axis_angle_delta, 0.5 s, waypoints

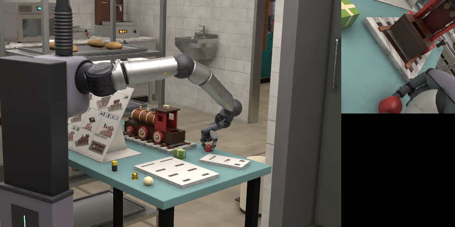R 465 -383 17, 0 0 -100, 12 99 0, 10, tips 13 23 104, 13 56 105, 5 37 55, -9 34 50. Base. Camera -1357 -1274 615, 84 49 -22, 51 -86 2

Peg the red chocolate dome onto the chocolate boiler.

position: 0.1 0.0 4.7; rotation: 0.34 0.68 0.65 0.6; gripper: 0.0; thumb: 0.0 0.6 -0.1; index: 0.1 -0.7 -0.2; middle: 0.0 0.0 -0.1; ring: 0.0 0.1 -0.1
base: 0.0 0.0 0.0
